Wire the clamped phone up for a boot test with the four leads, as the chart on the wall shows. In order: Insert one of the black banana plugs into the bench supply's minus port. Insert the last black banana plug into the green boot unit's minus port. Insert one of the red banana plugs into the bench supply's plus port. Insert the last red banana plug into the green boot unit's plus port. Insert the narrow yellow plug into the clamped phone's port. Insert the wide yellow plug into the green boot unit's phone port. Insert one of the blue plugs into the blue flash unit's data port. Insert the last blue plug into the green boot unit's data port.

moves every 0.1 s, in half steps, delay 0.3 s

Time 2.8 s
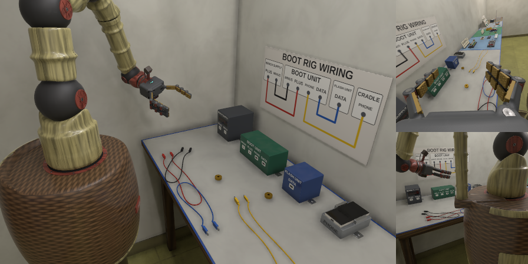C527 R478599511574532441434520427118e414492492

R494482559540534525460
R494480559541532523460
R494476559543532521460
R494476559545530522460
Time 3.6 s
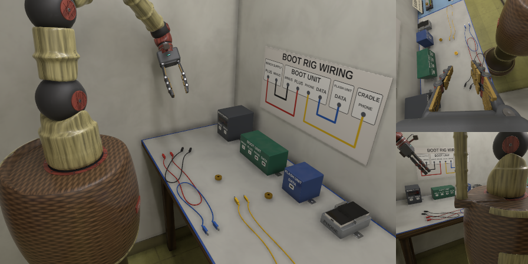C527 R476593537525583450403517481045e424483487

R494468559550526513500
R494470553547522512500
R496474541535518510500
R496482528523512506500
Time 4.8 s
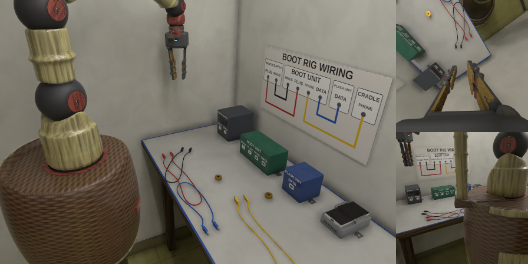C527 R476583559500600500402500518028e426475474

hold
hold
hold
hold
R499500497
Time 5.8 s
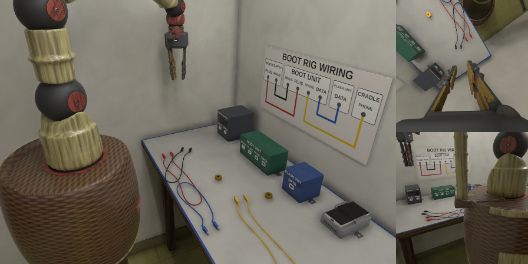C527 R475584558500600500402500517028e426477473

R497546497e506554508
R496550499e506556508
R497558497e505558510
R497556497e507556511
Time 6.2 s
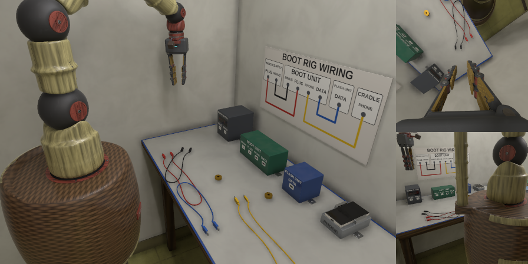C527 R475592558500600500402500517028e426485473

R499546497e506552508
R498540499e504550506
R497540497e504550506
R497542497e504552508
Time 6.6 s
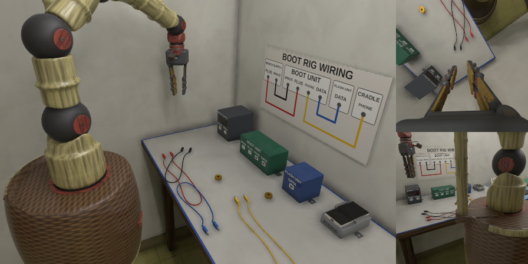C527 R475604558500600500402500517028e426496474

R499542497e504552508
R499544497e506552508
R499542497e504550508
R496542499e504550508
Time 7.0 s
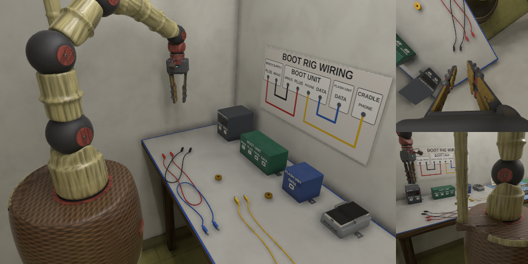C527 R475613558500600500402500517028e426505473

R496544499e504550508
R497542497e504550508
R499542497e506550508
R499538497e504548506
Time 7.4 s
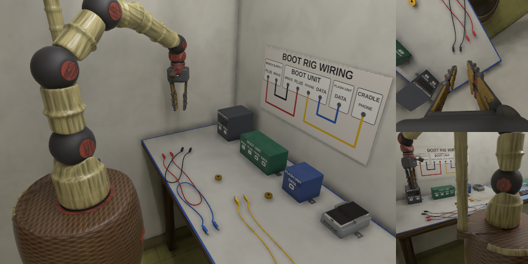C527 R475622558500600500402500517028e426515473

R499540497e506548508
R498538499e504546508
R496540499e506546508
R496536499e504544506
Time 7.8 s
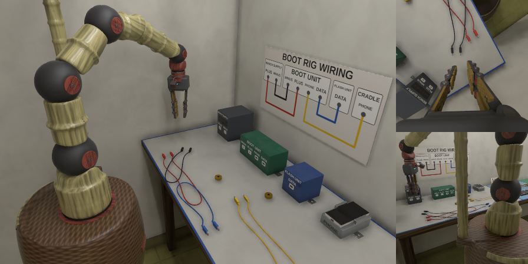C527 R475631558500600500402500517028e426522473

R497536497e504544506
R499536497e504544506
R499536497e504544508
R499536497e504544508
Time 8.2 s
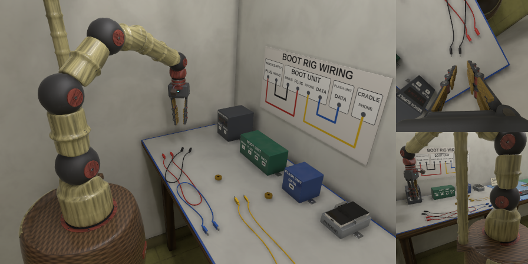C527 R475640558500600500402500517028e426532473

R499536497e504544508
R499538497e504544508
R498534499e504542506
R496534499e504542506
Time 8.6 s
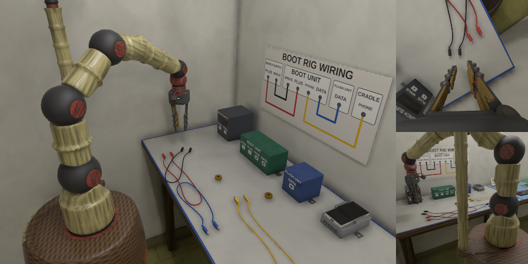C527 R475648558500600500402500517028e426541473

R496528499e502540505
R499522497e503538503
R499512497e503528503
R499506497
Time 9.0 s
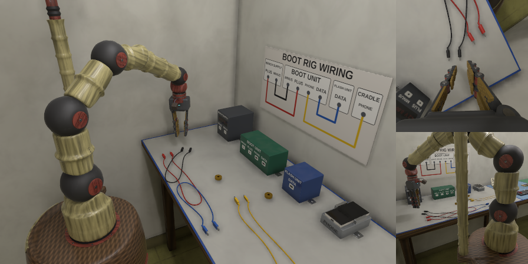C527 R475656558500600500402500517028e426548473

hold
hold
hold
hold
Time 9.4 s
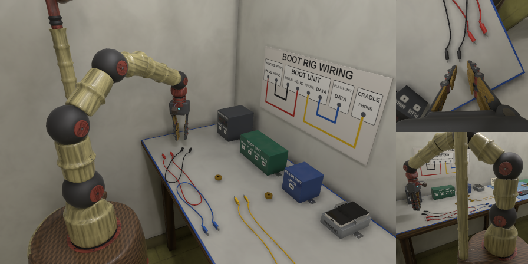C527 R475659558500600500402500517028e426551473

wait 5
R498504489502500501494
R499512478
R500524464
R499530460
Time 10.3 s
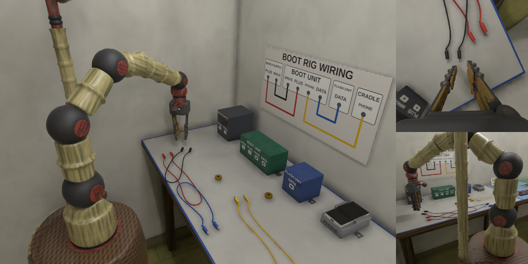C527 R475659558500600500402500517028e426551473

R500534470
R499532485
R498528495
R497520497
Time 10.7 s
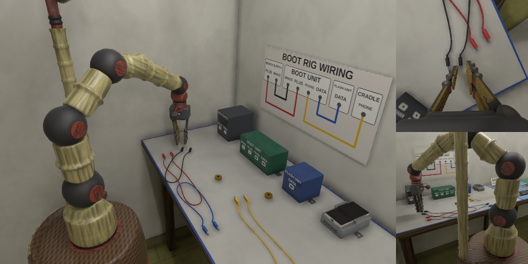C527 R475664552500600500402500517022e426551470

R497512497
R499506497
hold
R498500499
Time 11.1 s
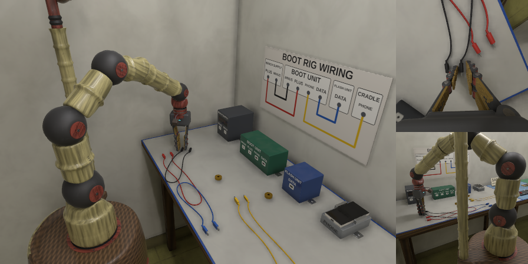C527 R475670551500600500402500518022e426552471

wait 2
R498490499
R499480497
R496470492
R495468485
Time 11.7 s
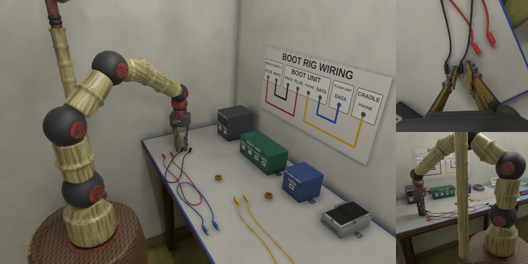C527 R475671551500600500402500517022e427553471

R493484483
R495506483
R496522488
R498524493
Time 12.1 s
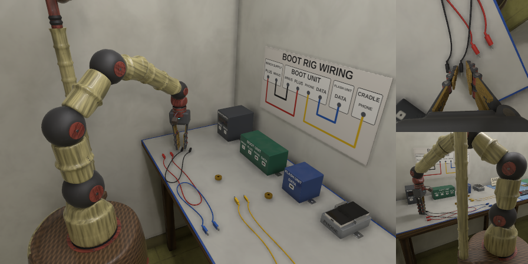C527 R475666549500600500402500517022e425551468

R499516497
R498508499
R498502499
R498502499500500500490
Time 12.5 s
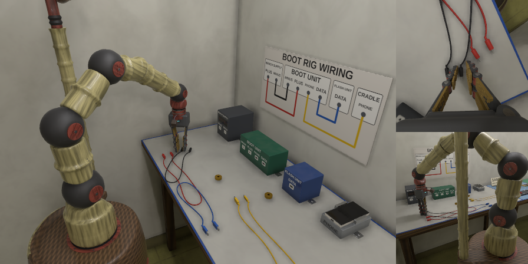C527 R474670547500600500402500517022e425551468

R498502499500500500490
R498502499500500500490
hold
hold
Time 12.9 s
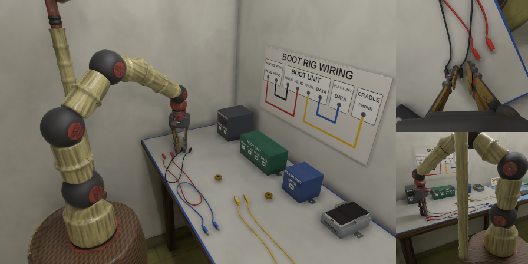C527 R475671547500600500402500517022e426552469

hold
R497500497500500500485
R497500497
hold
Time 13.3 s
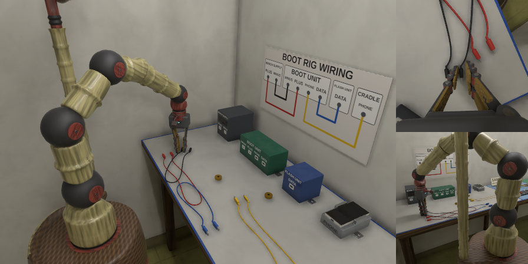C527 R475671548500600500402500517013e426552469

hold
hold
hold
hold
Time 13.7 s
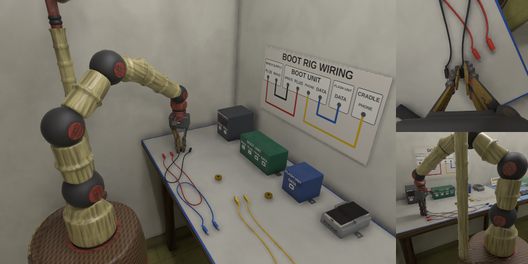C527 R475671548500600500402500517011e426552469

hold
R499490497
R501480496
R508458496
R519440494502502501500
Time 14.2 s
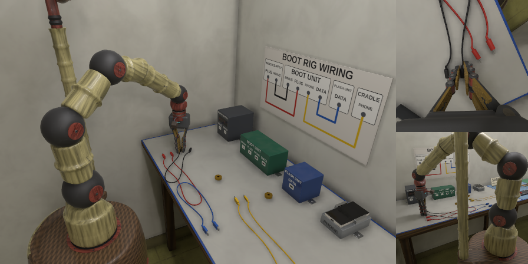C527 R475671548500600500402500517010e426552469

R541436491500508500500
R566446487500514500500
R591466487500524500500
R610480489500536500500
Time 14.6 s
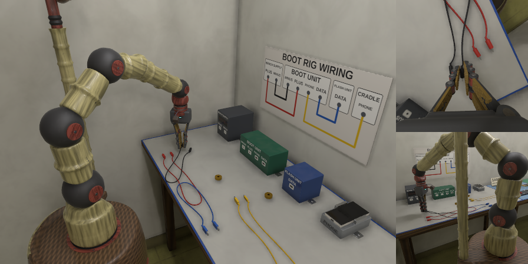C527 R479661547500600501402499520010e426549466

R612490495498544499500
R605492503499550497500
R581492518499552496500
R557490530501554496500
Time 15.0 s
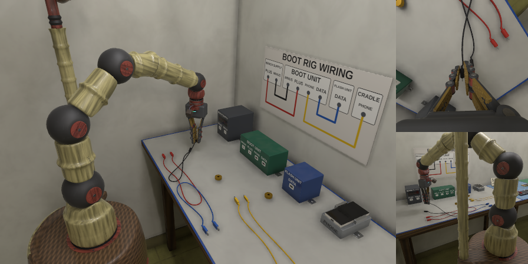C527 R497657545498600501407498538010e433550468

R523488548501556498500
R498490561501556498500
R478496571501550498500
R475502572501542498500
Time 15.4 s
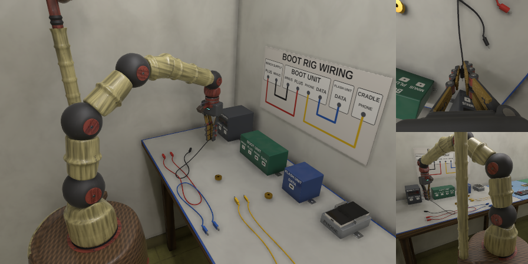C527 R513656549499600500428499569010e443556475

R493514557502530501500
R518526540502516501500
R533524526502506501500
R534516518
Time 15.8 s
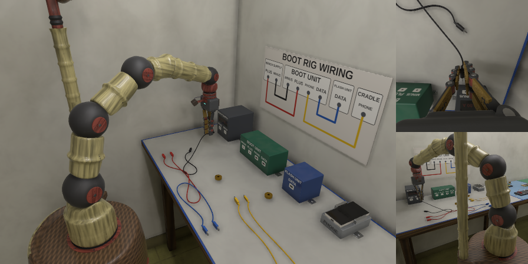C527 R510657565500600500456500590010e446561485

R526504511
R515498505
hold
R501496498
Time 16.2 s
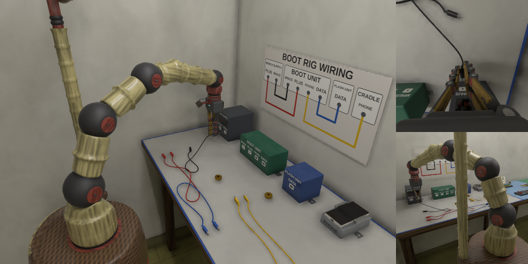C527 R516661569499600500459500591010e450566490

hold
hold
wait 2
R498494499
hold
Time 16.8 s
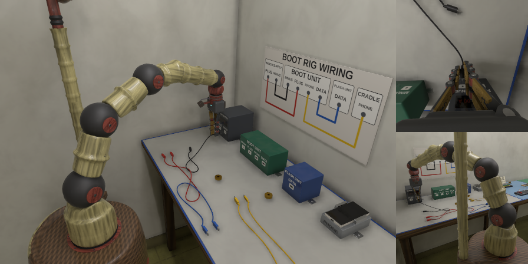C527 R518661570500600500458500591010e452568491

hold
R498496499
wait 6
R501496498
R504496499
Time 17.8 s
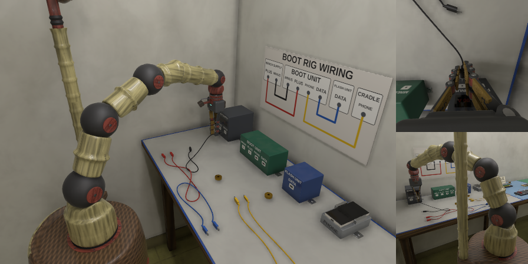C527 R518661570500600500458500591010e452568491

R509498503
R511498504
R511498504500502500500
R511496504
R511496504
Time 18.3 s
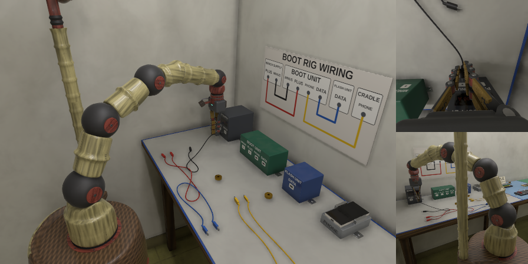C527 R520661571500600500458500591010e453569492

R509496503
R506496502
R506496502
hold
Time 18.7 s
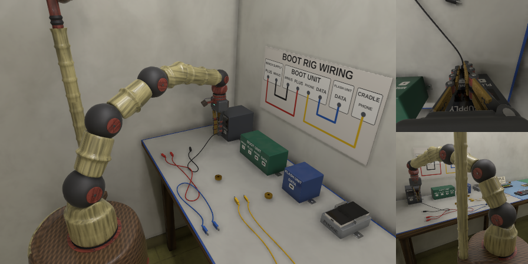C527 R522661572499600500459500591010e455571493

hold
hold
hold
R504494501
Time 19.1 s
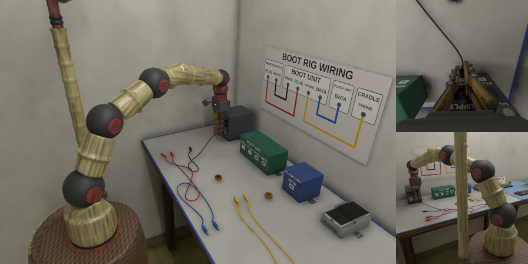C527 R523662573499600500459500591010e456572494

R509494503503500499500
R511494504503500497500
R513494505504500495500
R515492505
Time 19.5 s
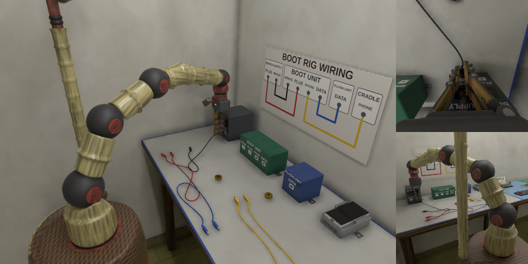C527 R524662573499600500459500591010e456572494

R517492506502500494500
R513492505
hold
hold
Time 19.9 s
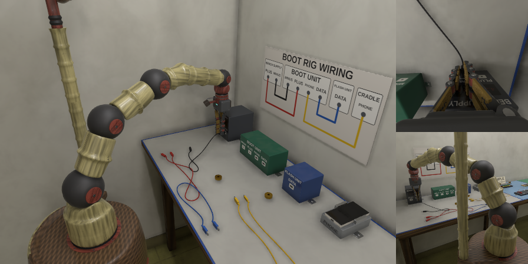C527 R525662574500600500459499591010e457573495

R511492504
R504492501503500497500
R498494499503500499500
R495494496
R495494496500500500500
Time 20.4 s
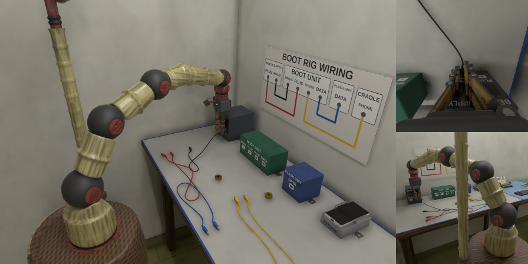C527 R525662574500600500459500591010e458574495

R495494496
hold
hold
R497494497500500500516
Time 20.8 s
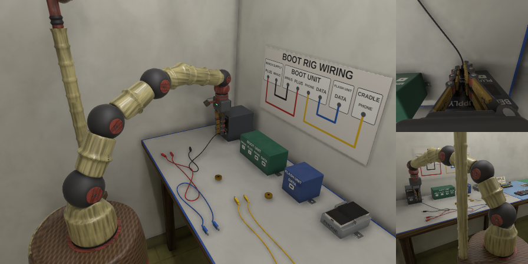C527 R525662574500600500459499591010e457573495

R499494497
hold
hold
hold
hold
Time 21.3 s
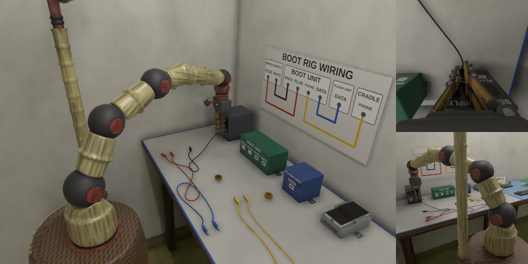C527 R525662574500600500459500591010e457573495

R498498499
hold
hold
hold
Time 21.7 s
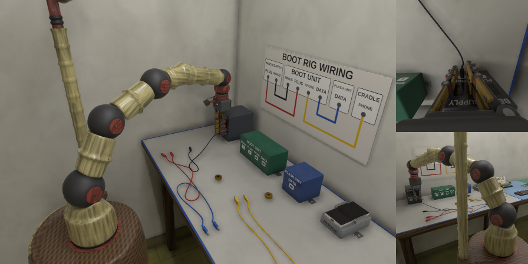C527 R525661573500600500459500591026e457573495

R495488496e504512506
R491478495500500500496e501506503
R479462488500498500500e491490495
R466450482500492500500e481474487
R452456475500478500500e473468480
